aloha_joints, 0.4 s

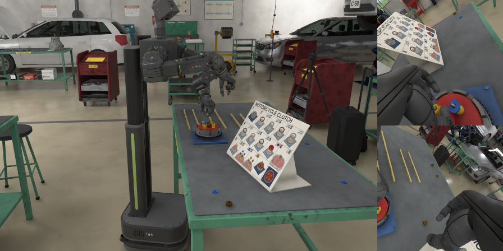R joints 51 80 -46 115 99 -62 -20, 455 -299 1138, 0 0 -100, 64 77 0, 15, tips 13 20 104, 13 58 105, 5 36 62, -8 34 55, -18 33 50. L joints 69 -1 -100 102 38 -64 67, 343 -200 985, -8 -4 -100, -66 76 3, 16, tips 14 -20 90, 14 -59 92, 5 -37 61, -9 -34 52, -18 -32 48. Torso joints 851. Base. Camera 525 -1947 1504, -15 94 -31, 99 15 0
[1.208, -0.019, -1.748, 1.780, 0.655, -1.116, 1.166, 0.19, 0.014, -0.020, 0.090, 0.014, -0.059, 0.092, 0.005, -0.037, 0.061, -0.009, -0.034, 0.052, -0.018, -0.032, 0.048, 0.889, 1.401, -0.809, 2.007, 1.725, -1.081, -0.355, 0.18, 0.013, 0.020, 0.104, 0.013, 0.058, 0.105, 0.005, 0.036, 0.062, -0.008, 0.034, 0.055, -0.018, 0.033, 0.050, 0.851, 0.000, 0.000, 0.000]

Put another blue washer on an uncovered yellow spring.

[1.213, -0.020, -1.742, 1.783, 0.663, -1.121, 1.164, 0.19, 0.014, -0.020, 0.090, 0.014, -0.059, 0.091, 0.005, -0.036, 0.062, -0.009, -0.034, 0.056, -0.018, -0.033, 0.050, 0.890, 1.401, -0.808, 2.008, 1.725, -1.081, -0.355, 0.18, 0.013, 0.020, 0.104, 0.013, 0.058, 0.105, 0.005, 0.036, 0.062, -0.008, 0.034, 0.055, -0.018, 0.033, 0.050, 0.851, 0.000, 0.000, 0.000]
